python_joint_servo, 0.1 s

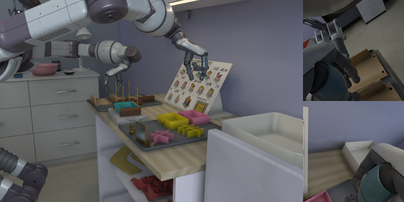R joints 148 23 -111 85 72 -86 100, 902 -74 222, 4 -3 -100, 80 -60 5, 11, tips 22 36 153, 23 80 155, 9 54 93. L joints 117 71 -85 105 119 -111 -122, 543 420 72, -5 -2 -100, 95 32 -5, 20, tips 21 -38 153, 34 -78 154, 9 -78 154. Torso joints 290. Base. Camera 529 -1208 388, 15 96 -23, 99 -15 0
right.servo_j([2.581, 0.395, -1.933, 1.491, 1.249, -1.494, 1.737])
right.gripper.move(0.011)
right.move_thumb(0.022, 0.036, 0.153)
right.move_index(0.023, 0.080, 0.155)
right.move_middle(0.009, 0.054, 0.093)
left.servo_j([2.044, 1.245, -1.490, 1.830, 2.083, -1.936, -2.134])
left.gripper.move(0.020)
left.move_thumb(0.021, -0.038, 0.153)
left.move_index(0.034, -0.078, 0.154)
left.move_middle(0.009, -0.078, 0.154)
torso.move(0.290)
base.move(0.000, 0.000, 0.000)

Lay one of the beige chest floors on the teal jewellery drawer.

right.move_middle(0.009, 0.054, 0.092)
left.servo_j([2.036, 1.245, -1.491, 1.827, 2.076, -1.931, -2.141])
left.move_thumb(0.022, -0.038, 0.153)
left.move_index(0.034, -0.078, 0.155)
left.move_middle(0.009, -0.079, 0.154)
